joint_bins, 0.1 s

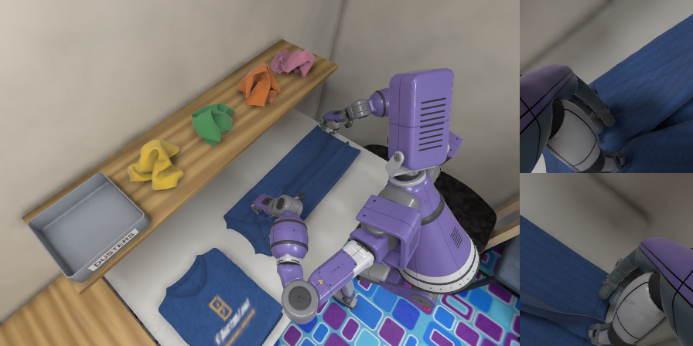R joints -46 105 71 127 52 -60 64, 500 -267 818, 0 1 -100, 100 -1 0, 31, tips 15 24 124, 21 70 125, 4 69 125, -12 70 122. L joints 102 82 -75 136 51 -66 61, 455 268 820, 0 0 -100, -100 1 0, 30, tips 15 -24 124, 21 -69 126, 4 -70 125, -12 -70 122. Torso joints 289. Base. Camera 163 658 1826, 36 -43 -83, -77 -64 0

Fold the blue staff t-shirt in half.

131 127 129 130 132 125 126 81 128 128 128 128 128 128 128 128 128 128 128 128 130 130 131 130 132 126 127 80 128 128 128 128 128 128 128 128 128 128 128 128 128 128 128 128
